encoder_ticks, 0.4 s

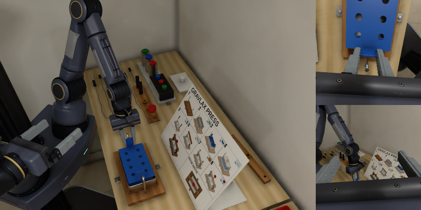R joints -16 -6 -33 102 62 94 66, 357 -175 497, 14 99 -7, 97 -13 19, 110. L joints -9 17 3 131 -28 29 -15, 352 134 125, 14 -16 -98, -76 -65 0, 29. Torso joints 579. Base. Camera 774 -526 993, -30 68 -67, 93 36 -5
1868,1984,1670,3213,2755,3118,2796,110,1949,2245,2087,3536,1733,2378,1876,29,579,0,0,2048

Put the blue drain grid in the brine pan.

1868,1984,1670,3213,2755,3118,2796,110,1947,2261,2076,3542,1718,2354,1886,0,579,0,0,2048
